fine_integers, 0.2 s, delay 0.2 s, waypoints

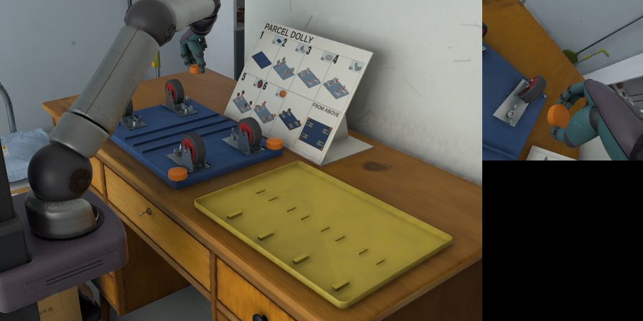R 631 407 153, 24 -2 -97, 5 100 -1, 35, tips 15 22 124, 25 73 125, 6 72 125, -10 43 56, -22 41 51. Base. Camera -258 -977 661, 54 71 -44, 80 -60 0
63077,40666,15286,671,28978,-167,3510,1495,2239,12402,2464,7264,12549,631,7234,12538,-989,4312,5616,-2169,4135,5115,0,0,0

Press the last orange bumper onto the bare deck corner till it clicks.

64386,48696,7971,396,28961,-60,2110,1823,5419,11310,2213,5575,12145,601,5636,11947,-1000,4337,5603,-2131,4133,5113,-35,19,-1
